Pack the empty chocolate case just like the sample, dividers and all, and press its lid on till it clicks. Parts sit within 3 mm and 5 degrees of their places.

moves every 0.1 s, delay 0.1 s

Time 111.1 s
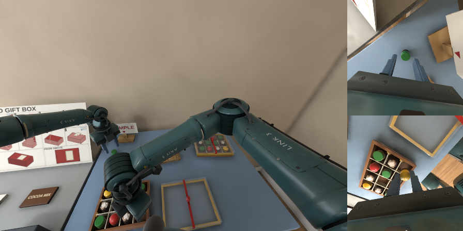C534 R471614287500600499580500439026e537545317 L419618353499600500560500580044e392541286

R499523502501498501500 L500512502
R499524501 L500515501500501500500
R499518501 L500513500
R500511500 L500509499
R500505500 L500506500
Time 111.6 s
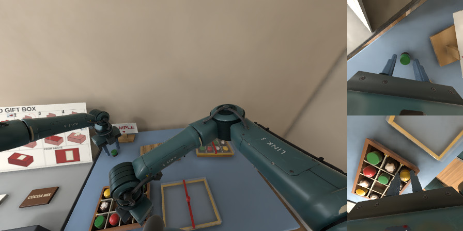C534 R470623288499600500581501441026e536549317 L419624353499600501560500580044e393544287

hold
hold
hold
R501501500500500499511 L500500500500500500479
hold
hold
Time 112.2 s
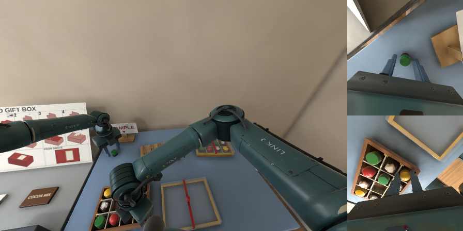C534 R470624288499600500581501441029e536550317 L419625353499600501560500580041e394545287

hold
hold
hold
R500495500 L500495500
R500487500e500497500 L500487500e499490499
R503481501500497500500e505489502 L502478496
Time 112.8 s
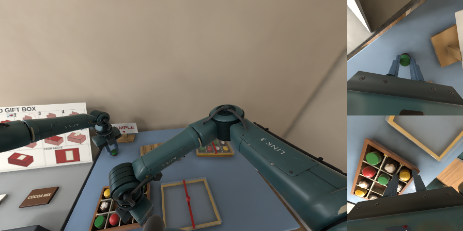C534 R470623287500600500581500441037e536549317 L419624353499600501560500580026e393545287

R509479502500492501500 L506472489500499500500
R517482504500488500495 L512474476
R527488507499485500500 L518482463
R533494508499483500500 L521491454
R536498509500482500500 L523496451500499500500
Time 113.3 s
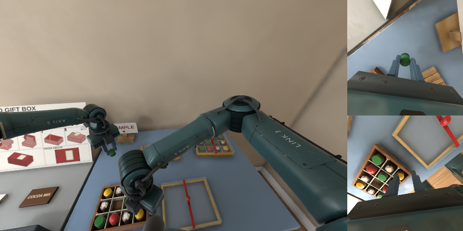C534 R479614290499600500590501457032e544543319 L425612341499600501560500580026e388536281

R536499509500482499500 L524499450e487492484
R535500508500482499500 L524500450499499499500e490493487
R536500508500482499500 L524500451499499499500e492495489
R536501508500483500500 L523500451e495497492
R535501509500483500500 L523500451499499500500
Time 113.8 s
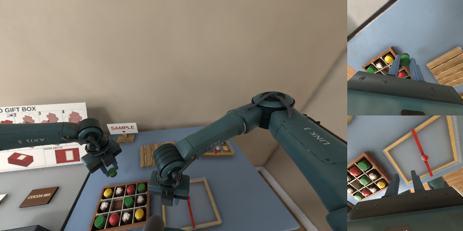C534 R498613294499600500599501489032e564540319 L437612316500600501558499581026e381532273

R535502509500483499500 L523500451
R529503507500485499500 L519502458
R520504504500489500500 L514505471
R511504503500494500500 L508505484
L503503493
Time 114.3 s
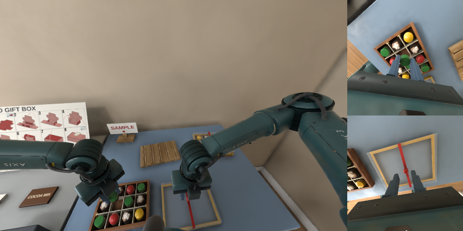C534 R512615297499600500599501514032e582539315 L447613295499600501557500582026e380532272

R501501500
hold
hold
R499508500 L501512501
R498515500 L501523501500501500500
R498517500 L500524500e504510507
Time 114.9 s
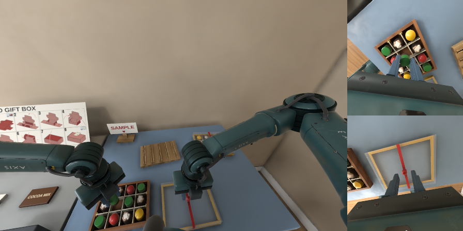C534 R513616298499600500599501515032e583540315 L447615295499600501558500582026e381534273

R499514501 L500518500e503507505
R500510500 L500510500e500503502
R500506500 L500505500
R500502500501500500500
R500501500
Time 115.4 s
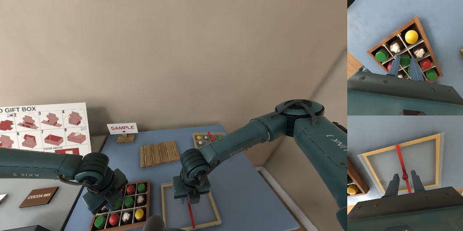C534 R512623298499600500599501514032e581545315 L447624295499600500558500581026e382538275

hold
R500500500500500500468 L500500500501500500511
hold
hold
hold
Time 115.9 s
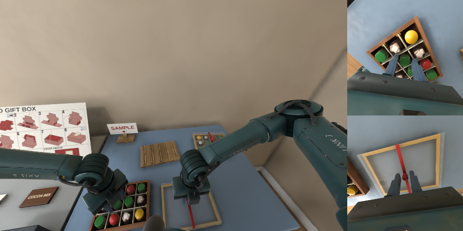C534 R512623298500600501599500514020e581545315 L447624295499600501558499581037e382538276

hold
hold
R500499500 L500499500
R500491500 L500491500
R499482500 L500482500
R493474500 L498471500
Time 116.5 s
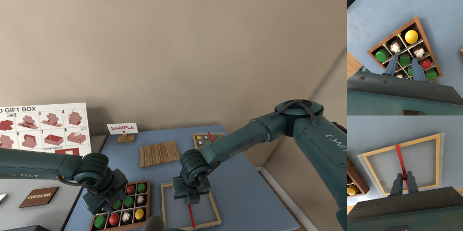C534 R512622298500600500599500514014e581544315 L447622295499600501558499581037e382537275

R484472500 L494464500
R470477500e470486508 L483460500
R458485499e456491510 L471460500499500500500
R451492498e449497509 L459470500
R450497497 L451482500
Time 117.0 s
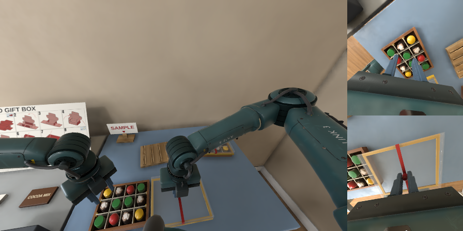C534 R501610297500600500599500515014e570537318 L441604294500600501558499581037e375529263

R450500498 L447492499
R450500498 L445498499
R450500498 L445501499
R451500498 L448502499
R451500498500501501500 L461504499
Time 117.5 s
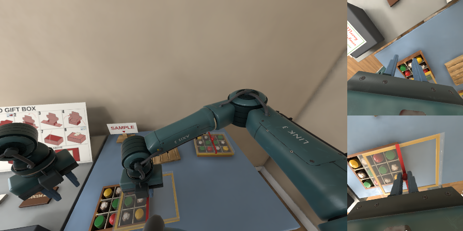C534 R475610296500600500599500514014e544539319 L414599294500600501558499581037e365536237

R453501498 L474506500
R465504499 L487504500
R478505500
R490503500
hold
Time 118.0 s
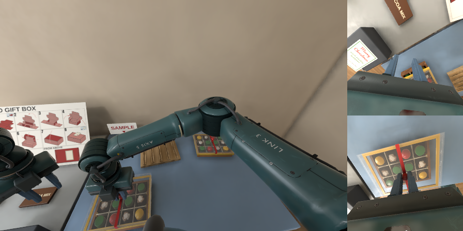C534 R455611295500600500599500514014e526542314 L402601294500600500558500581037e364540228

R500500501
hold
hold
hold
R500508500501499499500
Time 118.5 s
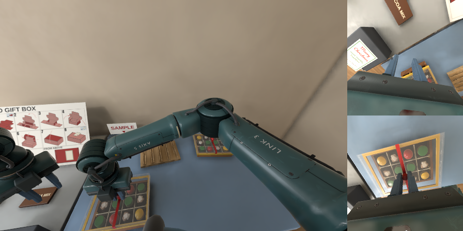C534 R453612295499600500599501514014e525543313 L402600294500600500558500581037e364540228

R499516501
R499516501
R500511500
R500510499
R500510500
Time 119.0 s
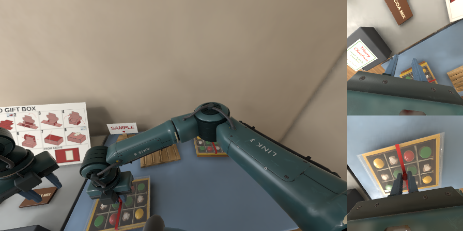C534 R453618296500600501599500515014e524546313 L402600294500600500558500581037e364540229

R500510500
R500513500
R500513500
R500512500
R500507500
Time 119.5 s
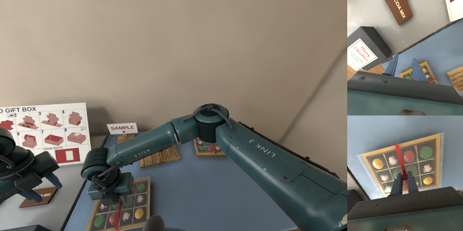C534 R453619296500600501599500514014e523547313 L402600294500600501558500581037e364540229

R500502500
R500498500
R500494500
hold
hold
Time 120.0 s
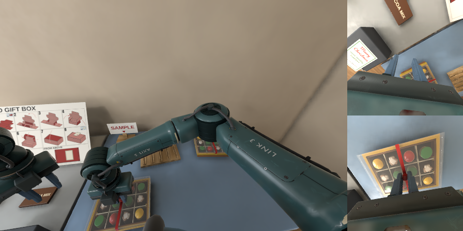C534 R453618296500600501599500514014e524546313 L402600294500600500558500581037e364540228

R500497500
hold
R500498500
R500501500
R500505500500500500512
hold
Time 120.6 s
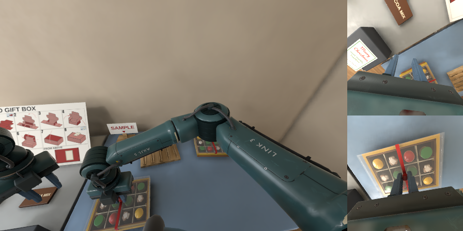C534 R453618296500600501599500514014e524546313 L402600294500600500558500581037e364540228

hold
hold
R500499500
R500489500
R501477500
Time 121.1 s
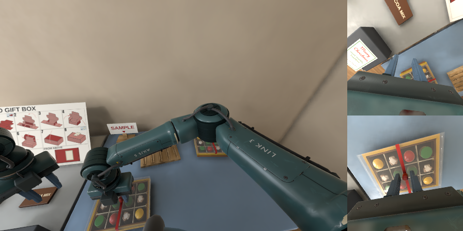C534 R453619296500600501599500514026e523546313 L402600294500600500558500581037e364540228

R502466500
R504460501500500500534
R512456503
R523456504
R538470506
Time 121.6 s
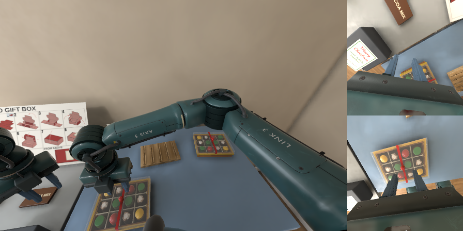C534 R457598296500600501599500515045e527537314 L402600294500600500558500581037e364540229

R547486507
R541497506
R528500504
R514501502
R505501501
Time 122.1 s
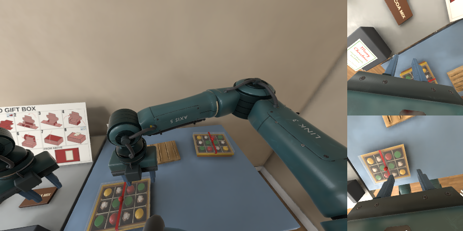C534 R475592299499600501599501515060e546532318 L402600294500600501558500581037e364540228

hold
hold
hold
hold
hold
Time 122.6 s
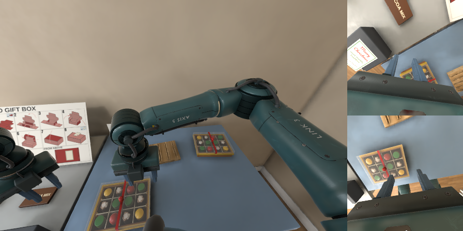C534 R476593299500600501599500515060e547532318 L402600294500600500558500581037e364540228

hold
hold
hold
hold
hold
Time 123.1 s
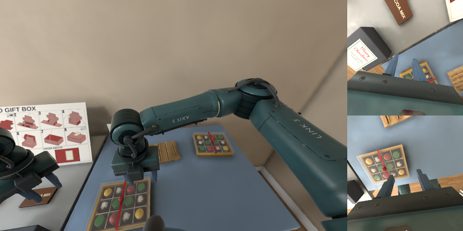C534 R476593299500600501599500515060e547532318 L402600294500600500558500581037e364540228

done
